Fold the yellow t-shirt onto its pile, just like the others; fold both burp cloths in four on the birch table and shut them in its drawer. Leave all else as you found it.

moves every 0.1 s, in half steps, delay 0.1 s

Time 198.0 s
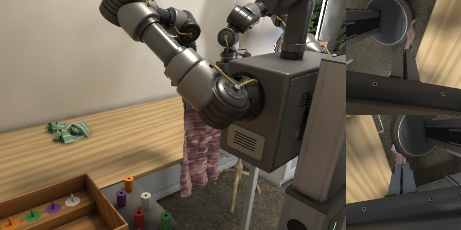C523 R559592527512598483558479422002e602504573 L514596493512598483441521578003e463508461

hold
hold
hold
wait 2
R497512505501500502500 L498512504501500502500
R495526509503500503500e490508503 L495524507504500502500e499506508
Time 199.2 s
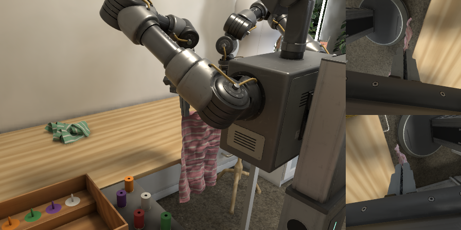C523 R556602531509599488560485421002e597509574 L512605496510599488441516579003e462513465

R489544519507500505500 L488540517507500505500
R485546520507500505500 L488540517508500507500
R483546521507500505500 L485540517508500507500
R483544524508500507500 L484540518508500507500
R484544525508500507500e483524504 L482540522508500504500
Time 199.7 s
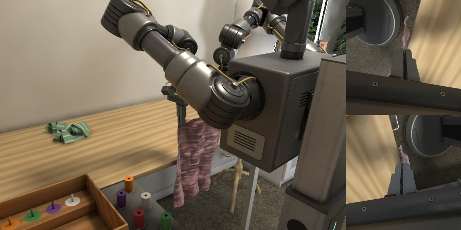C523 R553612535505600493560491420002e592516577 L508615500505600493440508580003e462519469

R481544528508500507500 L483540524509500505500
R480542529508500507500 L482538525508500507500
R478542530511500507500 L480536526508500507500e502520519
R478540533511500507500 L477536529508500507500e500522516
R475540536511500507500 L475536530511500507500e497524512
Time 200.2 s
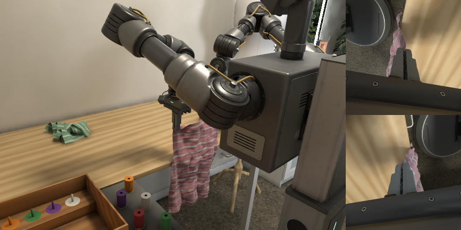C523 R548623543500600500560500420002e587522578 L504624506500600500440500580003e461525473

R475536536509500508500 L474534531511498507500e499524511
R472536538509500508500 L473532537511500507500
R471534541509500508500 L472530538511500507500
R468532543511500507500 L471528541509500508500
R467528545512500508500 L468526541509500508500
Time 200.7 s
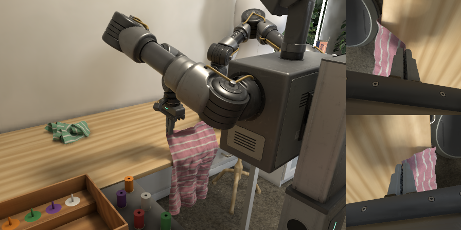C523 R541631552494600507560509420002e585529580 L497632515494600508440491579003e461531476

R465526546512500508500 L467524545512500508500
R466526547511500507500e490522503 L463522547512500508500
R463522550509500508500e490518500 L465520549511500507500
R461520554509500508500 L462518551511500507500
R461520557510500510500 L460518553511500507500
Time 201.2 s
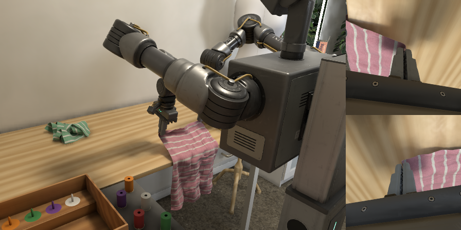C523 R532637564488598515559519422002e583534580 L488638526488598516441480578003e461537478

R458518557512500508500 L460516555511500507500
R458516557512500508500 L458514557509500508500e508512514
R458514559511500507500 L457512558509500508500
R456510561511500507500 L455510559512500508500
R455510562509500508500 L455510562512500508500
